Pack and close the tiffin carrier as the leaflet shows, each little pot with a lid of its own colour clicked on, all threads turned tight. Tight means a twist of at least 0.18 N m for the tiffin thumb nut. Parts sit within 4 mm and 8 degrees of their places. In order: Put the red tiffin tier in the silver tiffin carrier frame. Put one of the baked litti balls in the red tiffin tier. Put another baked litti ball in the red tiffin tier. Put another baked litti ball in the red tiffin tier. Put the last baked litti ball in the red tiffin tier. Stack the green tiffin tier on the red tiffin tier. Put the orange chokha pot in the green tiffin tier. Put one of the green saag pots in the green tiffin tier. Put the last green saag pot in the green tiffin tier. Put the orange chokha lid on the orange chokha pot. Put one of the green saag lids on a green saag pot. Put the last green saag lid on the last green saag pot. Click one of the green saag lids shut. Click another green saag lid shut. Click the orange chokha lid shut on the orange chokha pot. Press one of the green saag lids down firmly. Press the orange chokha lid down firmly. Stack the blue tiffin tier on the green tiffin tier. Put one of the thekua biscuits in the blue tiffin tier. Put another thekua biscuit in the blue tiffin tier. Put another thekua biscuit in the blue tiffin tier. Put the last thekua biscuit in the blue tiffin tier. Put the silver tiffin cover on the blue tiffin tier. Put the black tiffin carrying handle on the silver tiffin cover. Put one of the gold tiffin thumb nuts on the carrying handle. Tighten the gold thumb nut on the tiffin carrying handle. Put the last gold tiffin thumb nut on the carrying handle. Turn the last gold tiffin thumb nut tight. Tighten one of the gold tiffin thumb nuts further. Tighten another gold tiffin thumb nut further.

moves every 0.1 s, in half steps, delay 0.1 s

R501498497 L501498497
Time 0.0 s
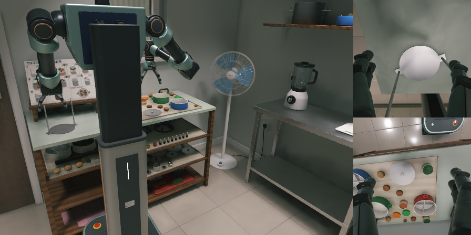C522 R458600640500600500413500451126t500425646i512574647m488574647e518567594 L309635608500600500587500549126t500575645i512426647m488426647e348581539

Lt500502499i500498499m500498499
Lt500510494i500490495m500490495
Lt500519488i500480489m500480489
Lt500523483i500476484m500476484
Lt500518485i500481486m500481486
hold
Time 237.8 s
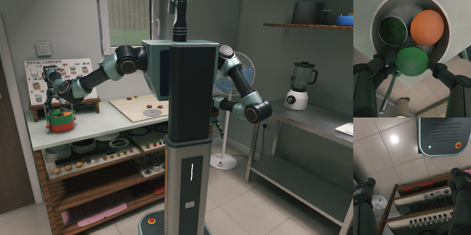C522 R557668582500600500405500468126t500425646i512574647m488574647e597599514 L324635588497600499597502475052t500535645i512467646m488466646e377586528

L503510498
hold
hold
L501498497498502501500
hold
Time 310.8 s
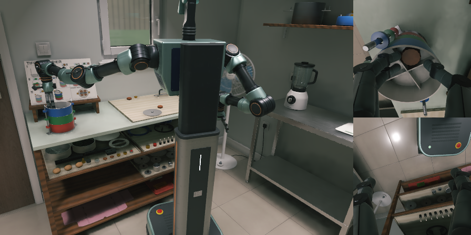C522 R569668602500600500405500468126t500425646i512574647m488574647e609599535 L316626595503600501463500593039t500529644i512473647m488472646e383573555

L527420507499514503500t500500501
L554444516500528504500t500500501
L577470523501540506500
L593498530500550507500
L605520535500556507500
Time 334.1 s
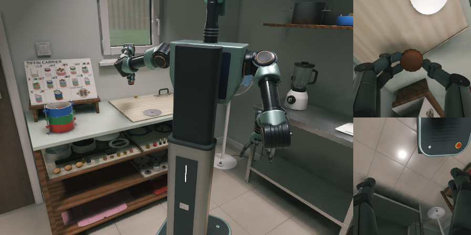C522 R608669529500600500408500539126t500425646i512574647m488574647e592599451 L415610682500600500492500400032t500525645i512475647m488477646e421568604

B477517566
B476517570
B476517572
B476517572
B478515565
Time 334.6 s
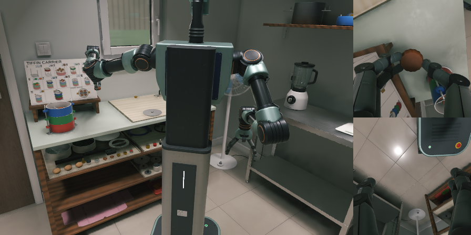C522 R589668539500600500401500515126t500425646i512574647m488574647e594599460 L364610639500600500517500402032t500525645i512475647m488477646e391568566

B480514558
B485511545
B489508533
B494504519
hold
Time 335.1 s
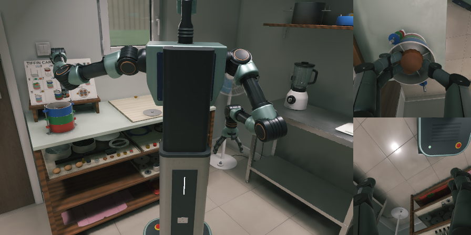C522 R574668543500600500400500496126t500425646i512574647m488574647e595599467 L334610597500600501536501407032t500525645i512475647m488477646e374568531

L504498502
L503498501498500501500
hold
hold
L501498497
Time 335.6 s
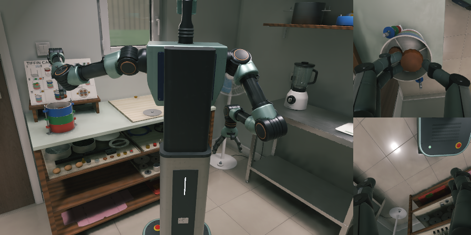C522 R574669544500600500400500495126t500425646i512574647m488574647e595599468 L333610596500600500537500407032t500525645i512475647m488477646e374568529

hold
hold
hold
hold
L504510502499504503500
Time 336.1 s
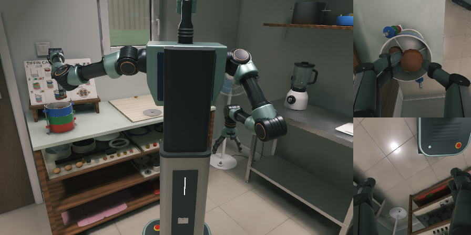C522 R574668544500600500400500495126t500425646i512574647m488574647e595599468 L333610596500600500537500407032t500525645i512475647m488477646e374568529

L504524507500506507500
L504530507499504505500
L504532502498502504500
L503532501
L502534499
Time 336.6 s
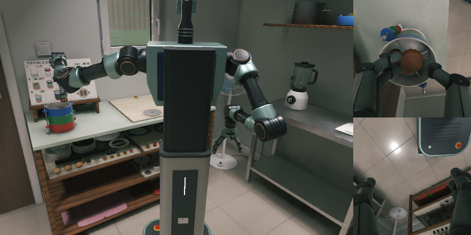C522 R574668544500600500400500495126t500425646i512574647m488574647e594599468 L333617597496600499534500406032t500525645i512475647m488477646e375572530

L503536498
L503538498
L503536498
L504530500
L504514500
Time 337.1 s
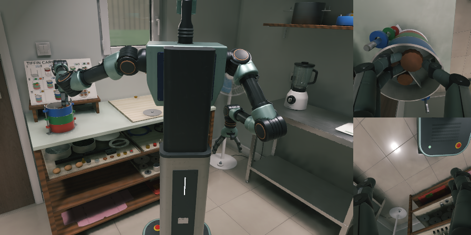C522 R574668544500600500400500495126t500425646i512574647m488574647e595599468 L333628597496600498534500406032t500525645i512475647m488477646e377576530

L502502499
hold
hold
Lt500494499i500506499m500504499
Lt500498500i500502500m500501500
Lt500501500i500499500m500499500
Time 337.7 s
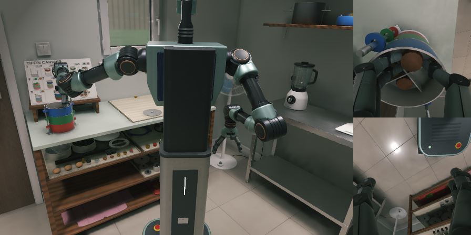C522 R574668544500600500400500495126t500425646i512574647m488574647e595599468 L333630597496600499534500406032t500525645i512475647m488477646e378577530

Lt500502500i500498500m500498500
Lt500502500i500497500m500497500
hold
hold
hold
L503494498t500501499
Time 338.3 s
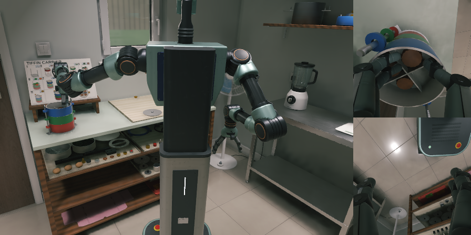C522 R574668544500600500400500495126t500425646i512574647m488574647e595599468 L333630597496600499534500406037t500528645i512472647m488474646e378577530

L503478498t500502499
L502456499
L502430499t500501500m500498500
L504418500502498499500t500500501
L506428510502490499500
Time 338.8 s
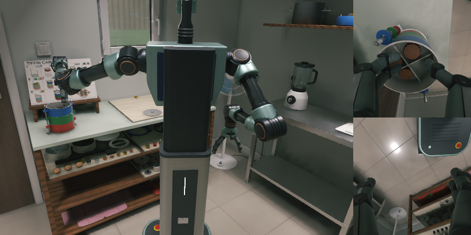C522 R574668544500600500400500495126t500425646i512574647m488574647e595599468 L334619597496600499534500406040t500529645i512472647m488473647e376573530

L511450522502482499500m500499500
L517480539501468497500
L519498554501454497500
L523512561502450499500
L523524561502450499500
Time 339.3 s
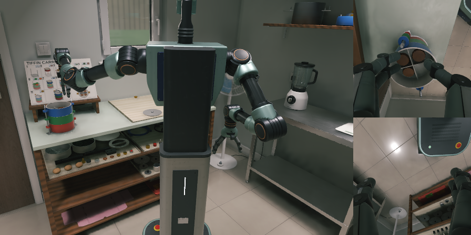C522 R574668544500600500400500495126t500425646i512574647m488574647e594599468 L337612607498600500559501420040t500529645i512472647m488472647e380573541

L521548555502454499500
L518566545502460499500
L514564531500472500500
L509546518500484500500
L504522507501492502500
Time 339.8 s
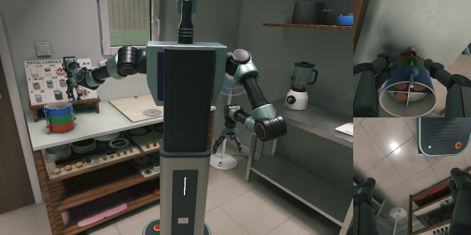C522 R574668544500600500400500495126t500425646i512574647m488574647e594599468 L341626620500600499584499445040t500529645i512472647m488472647e389576556

L503506501
hold
hold
hold
B503499494
B509497484
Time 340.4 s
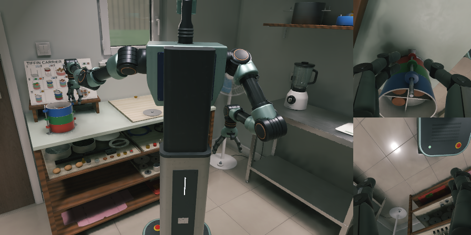C522 R574668544500600500400500495126t500425646i512574647m488574647e595599467 L342628620500600500585500447040t500529645i512472647m488472647e390576557

B516494472
L505498504500500500500 B523492462
B528490452
B533488442
B537486435
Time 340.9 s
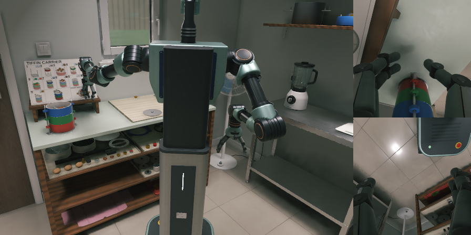C522 R583668546500600500400500508126t500425646i512574647m488574647e593599467 L363628653500600500577500436040t500529645i512472647m488472647e405576589

B541484429
L504496500 B543483425
B543483423
B543483422
B543483423
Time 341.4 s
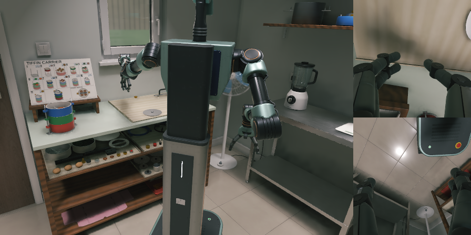C522 R602669546500600500407500535126t500425646i512574647m488574647e590599468 L421629711500600500556500417040t500529645i512472647m488472647e444576638

B542483425
B539484431
B536486437
B532488444
B526491454
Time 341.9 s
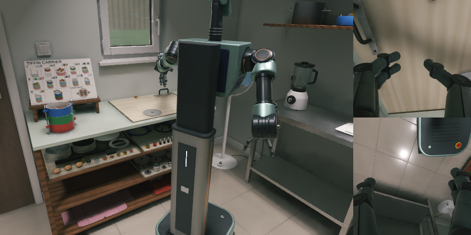C522 R619669542500600500418500557126t500425646i512574647m488574647e588599469 L483628746500600500534500406040t500529645i512472647m488472647e482576666

B520493463
B514495474
B508497486
hold
hold
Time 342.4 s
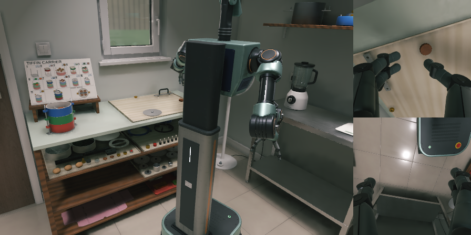C522 R626669538500600500426500567126t500425646i512574647m488574647e587598470 L517628757500600500523500403040t500529645i512472647m488472647e506576678

hold
hold
hold
hold
hold
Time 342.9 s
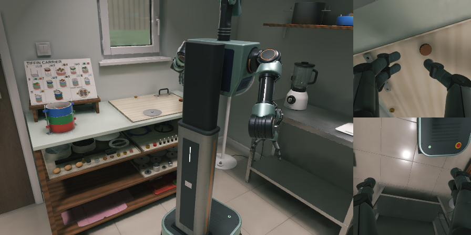C522 R626668538500600500426500567126t500425646i512574647m488574647e587599470 L516628757500600500523500403040t500529645i512472647m488472647e506576678

hold
hold
hold
L499516482t500508500i500493500m500492500
L497538464i500492500
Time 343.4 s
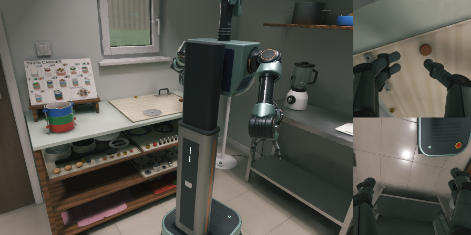C522 R626668538500600500426500567126t500425646i512574647m488574647e587599470 L516629757500600500523500403041t500529645i512472647m488472647e504578677

L494564448500498500500
L493582441
L494592452
L496594470
L500574488
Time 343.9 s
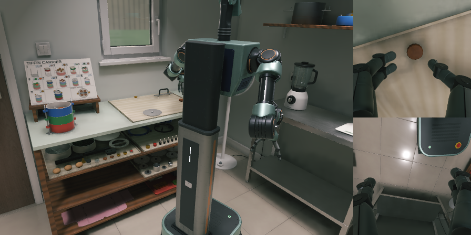C522 R626668538500600500426500567126t500425646i512574647m488574647e587599470 L515650744500600500524500403056t500537645i512464647m488464647e494590667

L501552495
L502524499
L499504498
hold
hold
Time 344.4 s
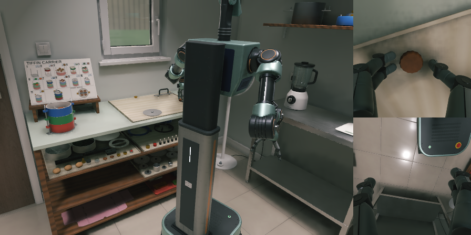C522 R626668538500600500426500567126t500425646i512574647m488574647e587599470 L515660744500600500524500403056t500537645i512464647m488464647e497592667

hold
hold
Lt500492500i500509500m500508500
Lt500488500i500512500m500512500
Lt500488500i500512500m500512500
Lt500498500i500502500m500502500
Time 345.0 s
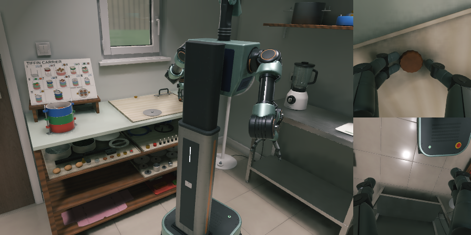C522 R626668538500600500426500567126t500425646i512574647m488574647e587599470 L515660744500600500524500403040t500529646i512472647m488472647e497592667

Lt500494499i500505499m500505499
Lt500490497i500508498m500508498
Lt500486496i500512497m500511497
hold
L499484498t500487496m500510497
L499464498
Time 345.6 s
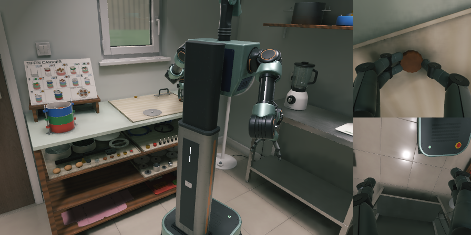C522 R626668538500600500426500567126t500425646i512574647m488574647e587599470 L515660744500600500524500403031t500524645i512477647m488476646e497592667

L481442500500496500500
L453426500500488500500
L428416504500482500500
L411414507499478498500
L402418508499478498500
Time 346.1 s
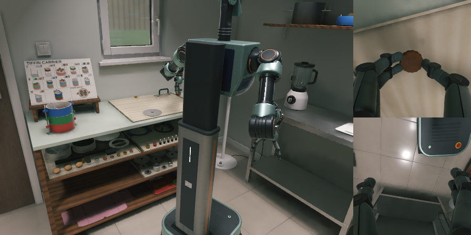C522 R626668538500600500426500567126t500425646i512574647m488574647e587599470 L503642745500600500533500406031t500524645i512477647m488476646e483582668

L399424507500476500500
L397424508500476500500
L399426507500476500500
L400428509500476500500
L400432509501476502500
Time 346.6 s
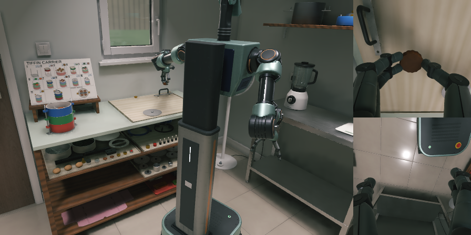C522 R626668538500600500426500567126t500425646i512574647m488574647e587599470 L478623747501600500552500414031t500524645i512477647m488476646e473569668

L415442507499480503500
L437456503499484503500
L465476500500490500500
L486488499
hold
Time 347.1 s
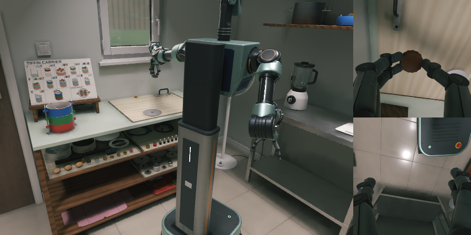C522 R626668538500600500426500567126t500425646i512574647m488574647e587599470 L458610749501600500565499424031t500524645i512477647m488476646e475560672

hold
L501498497
B499500503
B496501510
B491501521
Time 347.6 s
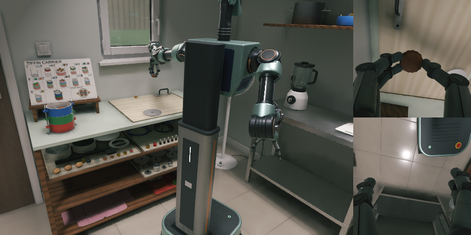C522 R626668539500600500425500566126t500425646i512574647m488574647e588599470 L456610749500600500566500425031t500524645i512477647m488476646e473560671

B486502533
B482502543
B479503552
B476503560
B473503567
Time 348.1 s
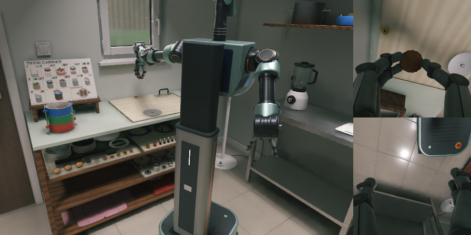C522 R620668544500600500416500554126t500425646i512574647m488574647e594599471 L420610726500600500577500436031t500524645i512477647m488476646e446560649

B470502572
B468502577
B468503578
B468503579
B470503575
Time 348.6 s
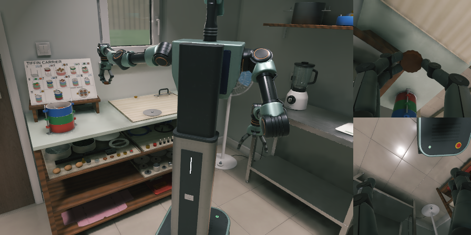C522 R610668552500600500405500531126t500425646i512574647m488574647e602599473 L370610677500600500591500458031t500524645i512477647m488476646e418560613

B471502572
B473502567
B475502561
B478503555
B481502546
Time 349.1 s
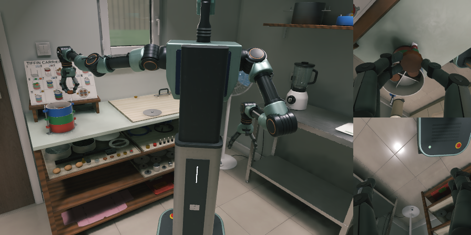C522 R597668556500600500400500505126t500425646i512574647m488574647e611599479 L333610614500600500599500483031t500524645i512477647m488476646e396560565

B486502535
B491501524
L505498504498500501500 B495501513
hold
L504498502
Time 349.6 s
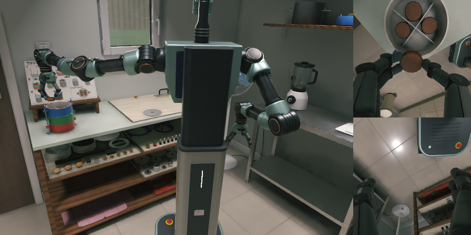C522 R591668557500600500400500493126t500425646i512574647m488574647e614599482 L322610582500600500600500495031t500524645i512477647m488476646e390560542

hold
hold
hold
L514508512498502501500
L525522527494504501500
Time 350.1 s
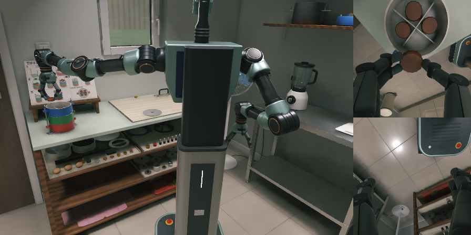C522 R591668557500600500400500493126t500425646i512574647m488574647e614599482 L322610583500600500600500495031t500524645i512477647m488476646e390560542

L523532526
L514536515
L508536505498500501500
L503534498
L502534496
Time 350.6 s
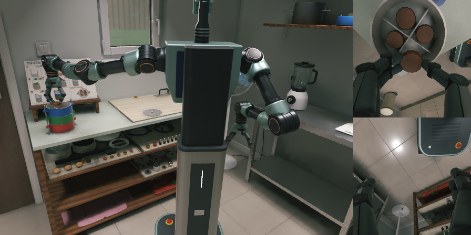C522 R591668558500600500400500493126t500425646i512574647m488574647e614599482 L326619588499600496600500493031t500524645i512477647m488476646e392565544

L502536496
L503534498
L502528499
L501516497
hold
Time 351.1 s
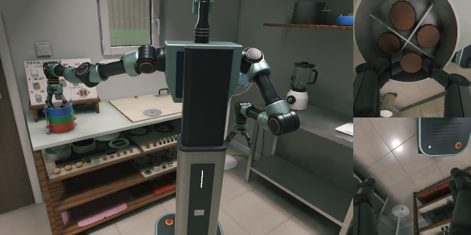C522 R591668557500600500400500493126t500425646i512574647m488574647e614599482 L326629587499600496600500493031t500524645i512477647m488476646e393568546

hold
hold
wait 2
Lt500494498i500505499m500505499
Lt500499500i500501500m500501500
Lt500501500i500498500m500498500
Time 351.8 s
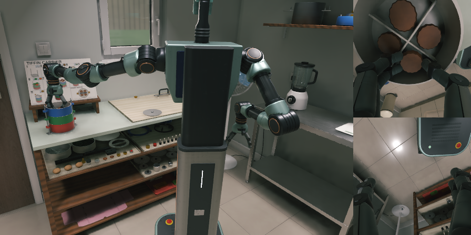C522 R591668557500600500400500493126t500425646i512574647m488574647e613599482 L326630587499600496600501493031t500525645i512477646m488476646e393568546

Lt500502500i500497500m500497500
Lt500502500i500496500m500497500
hold
hold
Li500498500
L503484501i500498500
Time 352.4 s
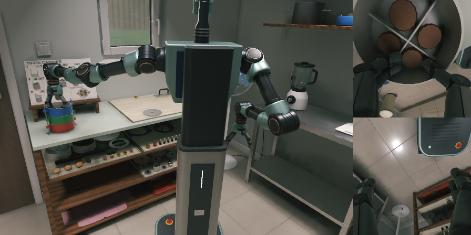C522 R591668557500600500400500493126t500425646i512574647m488574647e614599482 L326630587499600496600501493038t500528645i512473646m488473646e393568546

L504460500
L503438498t500501500
L502426496
L503436498t500501500m500499500
L503468498t500501500
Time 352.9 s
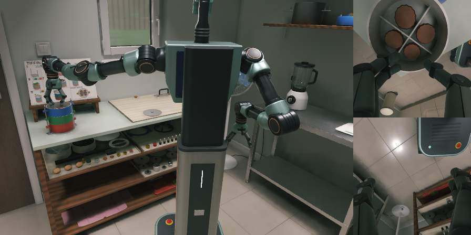C522 R591668557500600500400500493126t500425646i512574647m488574647e614599482 L326619587499600496600501493039t500528646i512472646m488473646e392565543

L502492499
hold
hold
L503496498500484500500t500491500i500508500m500508500
L504496500501466502500t500488500i500512500m500512500
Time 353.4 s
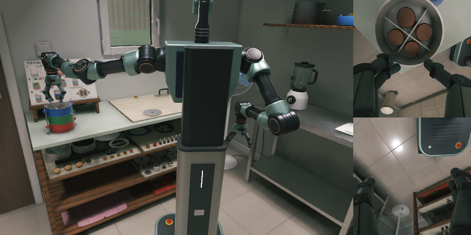C522 R591668557500600500400500493126t500425646i512574647m488574647e614599482 L326615587499600496600500493040t500529646i512472646m488472646e391563543

L506498499501448502500t500488500i500512500m500512500
L505498497501434502500t500495500
L505498497503426501500t500491497i500506498m500507498
L506498499504420502500t500497500i500503500m500503500
L506498499502418503500t500493497i500505498m500505498
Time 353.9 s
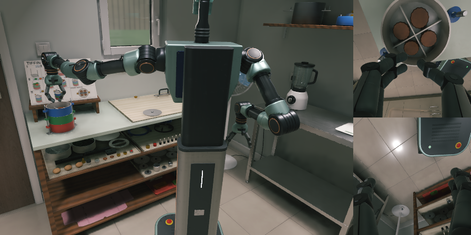C522 R591668557500600500400500493126t500425646i512574647m488574647e614599482 L327615587500600497590501543014t500516645i512485646m488485646e391564542

L506498499501418502500t500483492i500513495m500513495
L507498500503418501500t500499500i500501500m500501500
L506498499503420501500t500493497i500506498m500506498
L506498499501420502500t500509505i500495503m500495503
L508498498500422500500t500500501i500500501m500500501
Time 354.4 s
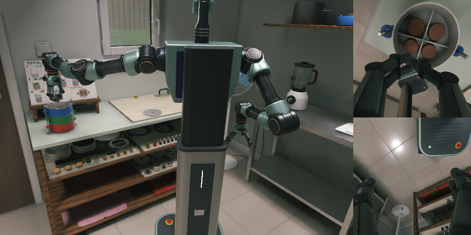C522 R591668557500600500400500493126t500425646i512574647m488574647e614599482 L328615587500600499535501594000t500506642i512492644m488492644e390563539

L506498499502424499500t500508504i500495503m500495503
L506498499503428501500
L505498497501444502500
L503498498500462500500
L504498500502480499500
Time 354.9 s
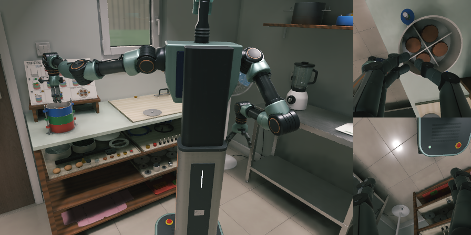C522 R591668557500600500400500493126t500425646i512574647m488574647e614599482 L329616587500600500470500595007t500513645i512488647m488489647e390563536

hold
hold
L501496497
hold
hold
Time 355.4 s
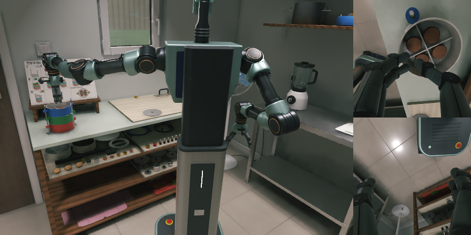C522 R591668557500600500400500493126t500425646i512574647m488574647e614599482 L329615587500600500462500592008t500513646i512488647m488488647e390563536

B500501500
B503509499
B509522497
B513533495
B513535495
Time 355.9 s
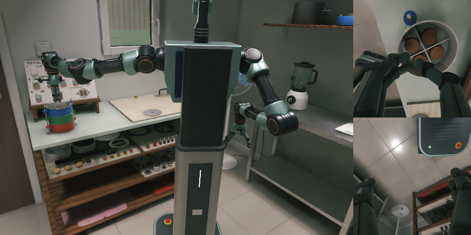C522 R589669558499600500400499493126t500425646i512574647m488574647e609599483 L327614589500600501462499592008t500513646i512488647m488488647e386563538

B510527496
hold
hold
hold
hold
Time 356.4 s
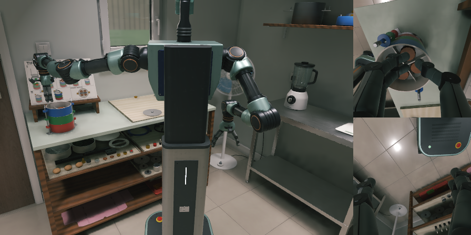C522 R575668561500600500400500494126t500425646i512574647m488574647e599598485 L314617596501600500463500593008t500513646i512488647m488488647e374562542

hold
hold
hold
hold
hold
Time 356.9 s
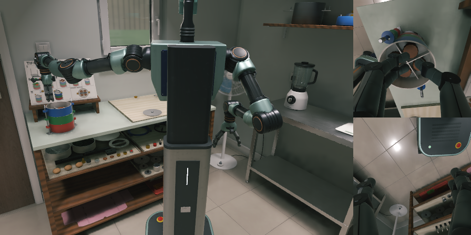C522 R576668561500600500400500494126t500425646i512574647m488574647e598599485 L315616595501600500463500593008t500513646i512488647m488488647e375563542

hold
L508502498504512495500
L512508500510528489500
L519510500516542483500
L526510501522552482500
